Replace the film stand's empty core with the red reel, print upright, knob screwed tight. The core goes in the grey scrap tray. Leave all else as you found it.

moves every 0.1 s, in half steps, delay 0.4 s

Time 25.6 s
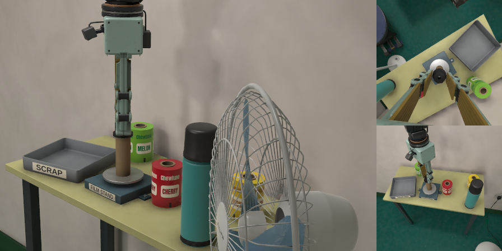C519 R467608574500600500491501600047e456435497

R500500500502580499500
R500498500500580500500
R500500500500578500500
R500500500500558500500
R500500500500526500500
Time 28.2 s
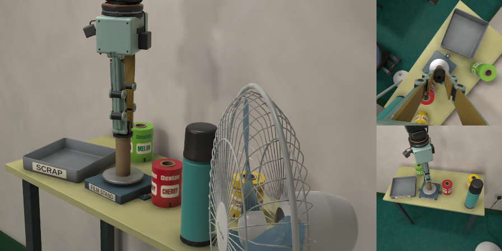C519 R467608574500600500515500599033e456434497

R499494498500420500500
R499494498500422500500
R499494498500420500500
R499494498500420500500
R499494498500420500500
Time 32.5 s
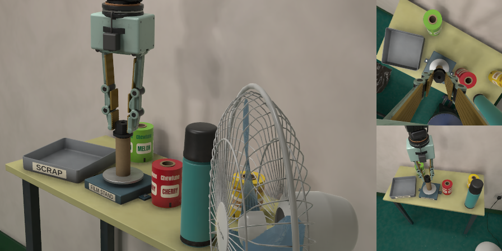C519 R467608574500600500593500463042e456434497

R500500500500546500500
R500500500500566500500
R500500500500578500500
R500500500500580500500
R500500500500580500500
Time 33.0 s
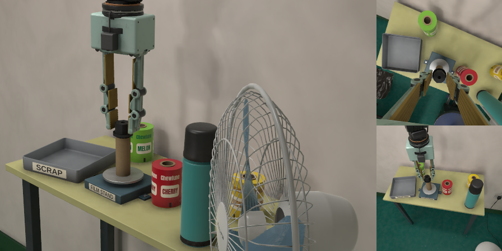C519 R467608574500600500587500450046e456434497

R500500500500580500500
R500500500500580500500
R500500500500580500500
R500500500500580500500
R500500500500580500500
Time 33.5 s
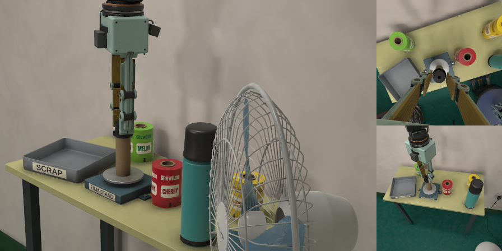C519 R467608574500600500531500405046e456434497

R500500500500580500500
R500500500500578500500
R500500500500578500500
R500500500500580500500
R499500498500580500500
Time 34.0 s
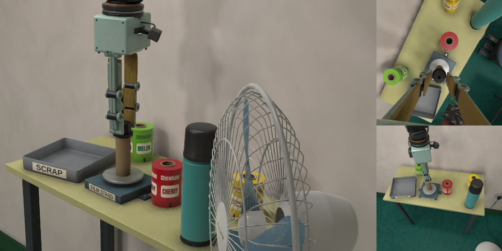C519 R467608574500600500456500410046e456434497

R499500498500580500500
R500500500500580500500
R501500502498580501500
R500500500498580501500
R500500500500578500500
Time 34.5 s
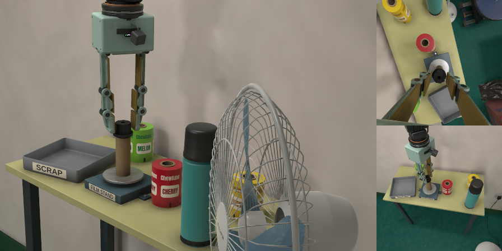C519 R467608574500600501406500465046e456434497

R500500500500578500500
R500500500500580500500
R500500500500580500500
R500500500500580500500
R500500500500580500500
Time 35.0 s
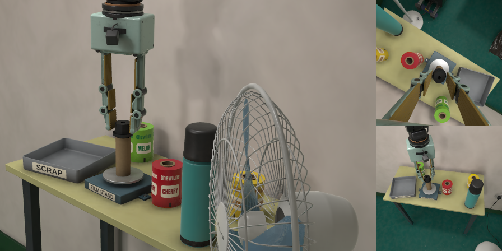C519 R467608574500600500408500539046e456434497

R500500500500580500500
R500500500500580500500
R500500500500580500500
R500500500500578500500
R500500500500578500500
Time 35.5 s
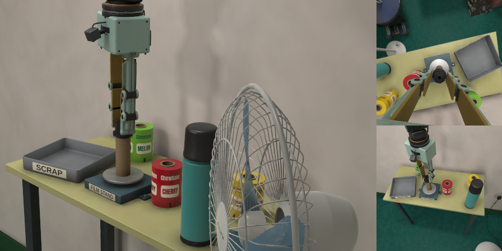C519 R467608574500600500461500592046e456434497

R500500500500580500500
R500500500500580500500
R500500500500580500500
R500500500500580500500
R500500500500580500500
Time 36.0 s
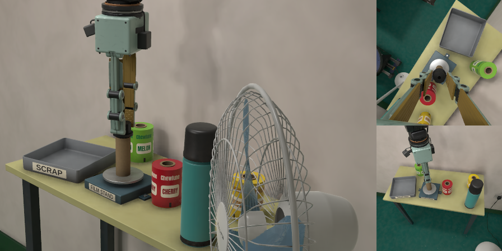C519 R467608574500600500535500594046e456434497

R500500500500562500500
R500500500500528500500
R500500500500506500500
hold
R500500500500498500483
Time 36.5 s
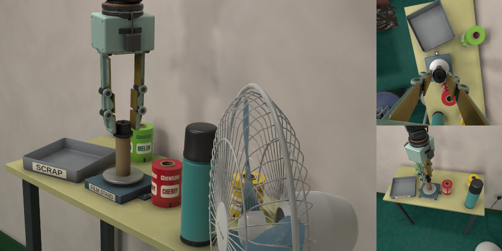C519 R467608574500600500589500545046e456434497

hold
R500500500500500500500
hold
hold
hold
hold
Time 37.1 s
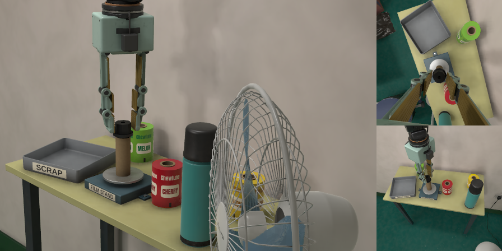C519 R467608574500600500592500539046e456434497

hold
hold
hold
R500500500500492500500
R500500500500476500500
R500498500500454500500
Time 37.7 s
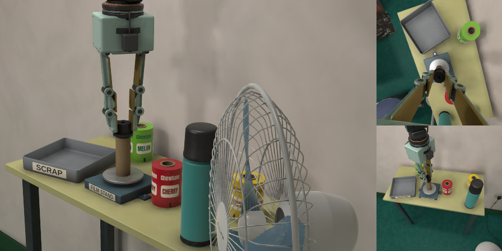C519 R467608574500600500592500539033e456434497

R500498500500434500500
R500496500500424500500
R500496500500422500500
R499496498500420500500
R499494498500420500500
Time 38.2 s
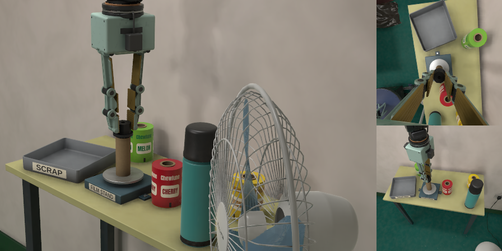C519 R467608574500600500579500561033e456434497

R499494498500420500500
R500494500500420500500
R500494500500420500500
R499494498500420500500
R499494498500420500500
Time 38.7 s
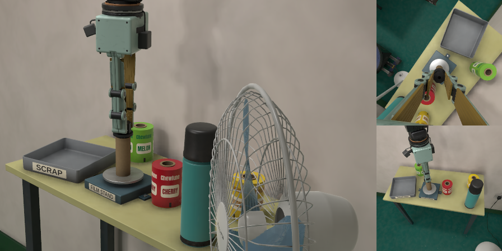C519 R467608574500600500516500599033e456434497

R499494498500420500500
R499494498500420500500
R499494498500420500500
R499494498500420500500
R499494498500420500500
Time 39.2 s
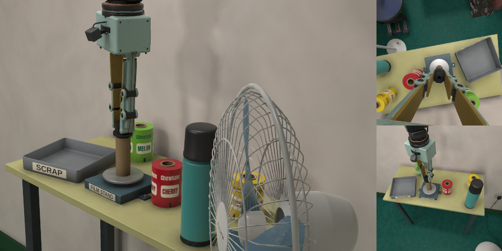C519 R467607574500600500444500583033e456434497

R499494498500420500500
R499494498500420500500
R499494498500420500500
R499494498500420500500
R499494498500420500500
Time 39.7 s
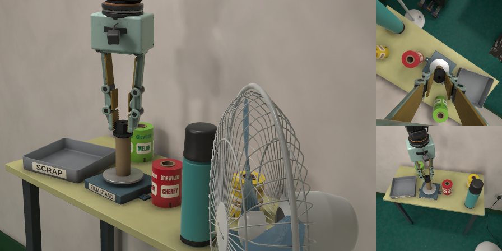C519 R467607574500600500402500521033e456434497

R499494498500420500500
R499494498500420500500
R499494498500420500500
R500494500500420500500
R500494500500422500500
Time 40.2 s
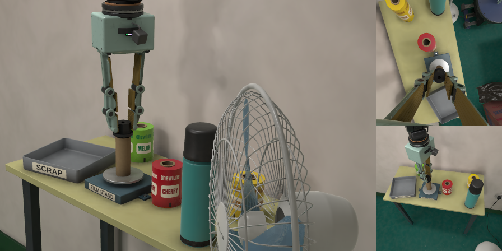C519 R467607574500600500415500447033e456434497

R500494500500422500500
R499494498500420500500
R499494498500418500500
R500494500500420500500
R500494500500420500500
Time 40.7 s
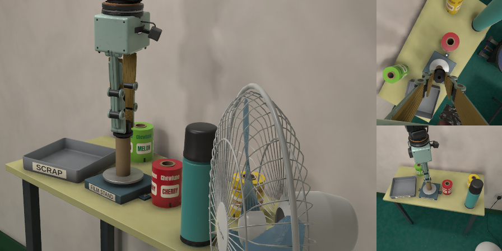C519 R467607574500600500474500403033e456434497

R500494500500420500500
R500494500500420500500
R500494500500420500500
R500494500500420500500
R500494500500436500500
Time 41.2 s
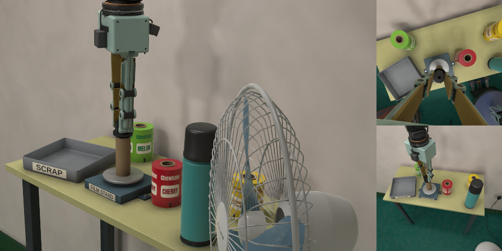C519 R467607574500600500549500413033e456434497

R500494500500468500500
hold
hold
R500500500500500500500
hold
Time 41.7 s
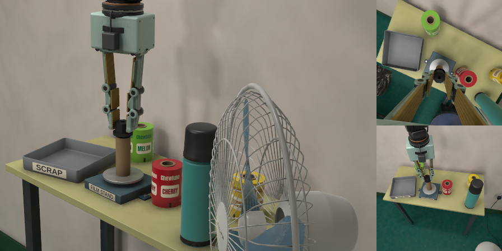C519 R467607574500600500592500462033e456434497

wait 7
R500500500500500500513
hold
hold
hold
hold
hold
R500500500500510500500
R500500500500524500500
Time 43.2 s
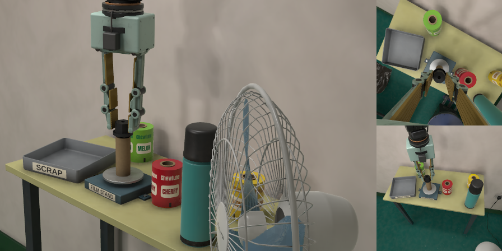C519 R467607574500600500593500463047e456434497

R500500500500544500500
R500500500500564500500
R500500500500576500500
R500500500500580500500
R500500500500582500500
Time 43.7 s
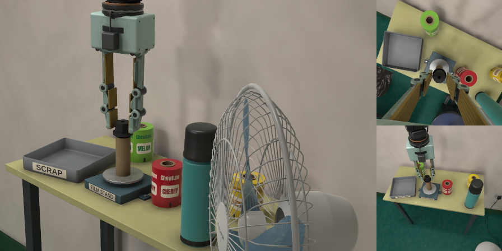C519 R467607574500600500589500455046e456434497

R500500500500580500500
R499500498500580500500
R499500498500580500500
R500500500500580500500
R500500500500580500500
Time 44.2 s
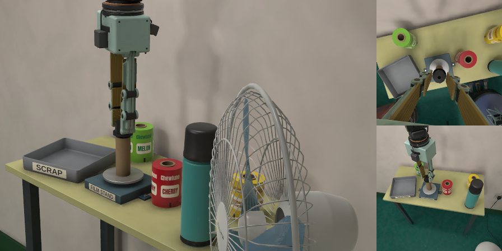C519 R467607574500600500539500408047e456434497

R500500500500580500500
R500500500500580500500
R500500500500580500500
R500500500500580500500
R500500500500580500500
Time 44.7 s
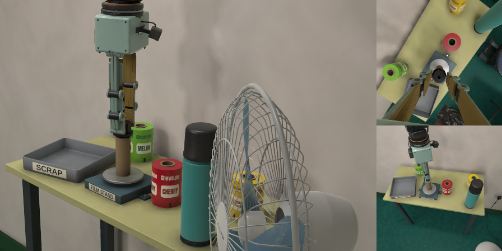C519 R467607574500600500465500406046e456434497

R500500500500578500500
R500500500498580501500
R500500500498580501500
R500500500500580500500
R500500500500578500500
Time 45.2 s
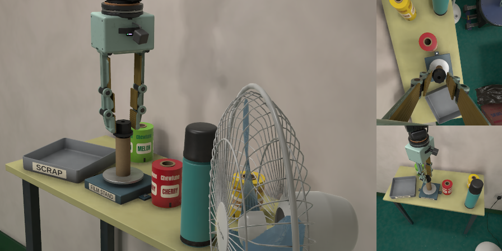C519 R467607574500600500410500457046e456434497

R500500500500580500500
R500500500500580500500
R500500500500580500500
R500500500500580500500
R500500500500580500500
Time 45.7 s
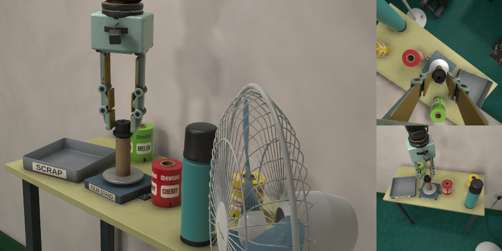C519 R467607574500600500405500530047e456434497

R500500500500580500500
R500500500500580500500
R500500500500578500500
R500500500500578500500
R500500500500580500500
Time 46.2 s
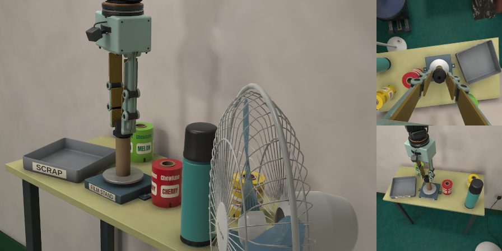C519 R467607574500600500452500588046e456434497

R500500500500580500500
R500500500500580500500
R500500500500580500500
R500500500500580500500
R500500500500580500500
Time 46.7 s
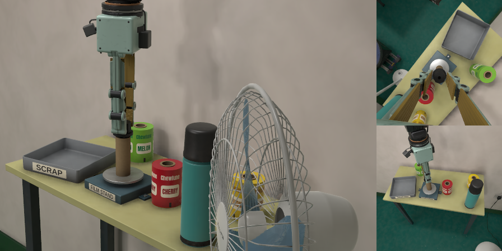C519 R467607574500600500533500594046e456434497

R500500500500564500500
R500500500500532500500
hold
hold
R500500500500500500483
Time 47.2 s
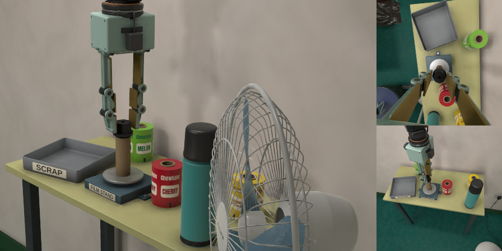C519 R467607574500600500586500552047e456434497

R500500500500500500500
hold
hold
hold
hold
R500500500500492500500
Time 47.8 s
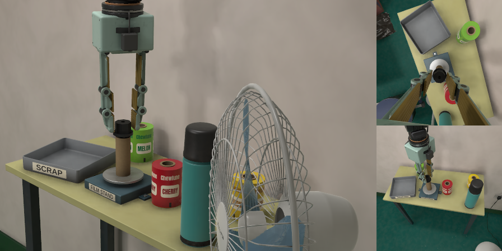C519 R467607574500600500592500538046e456434497

R500500500500476500500
R500498500500458500500
R500498500500438500500
R500496500500424500500
R500496500500420500500
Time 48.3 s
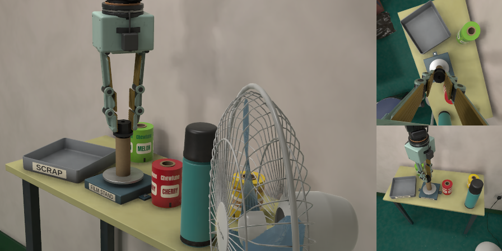C519 R467607574500600500591500541033e456434497

R499496498500420500500
R499494498500420500500
R499494498500420500500
R499494498500420500500
R499494498500420500500
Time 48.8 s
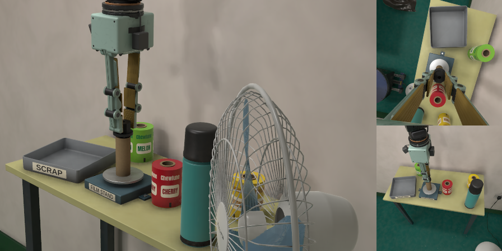C519 R467607574500600500553500585033e456434497

R499494498500420500500
R499494498500422500500
R499494498500420500500
R499494498500420500500
R499494498500420500500
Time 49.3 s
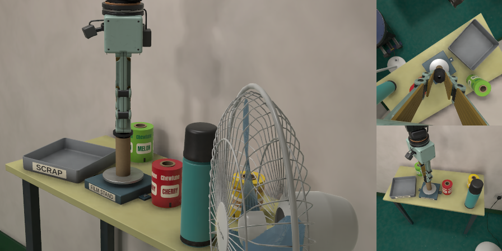C519 R467607574500600500479500598033e456434497

R499494498500420500500
R499494498500420500500
R499494498500420500500
R499494498500420500500
R499494498500420500500
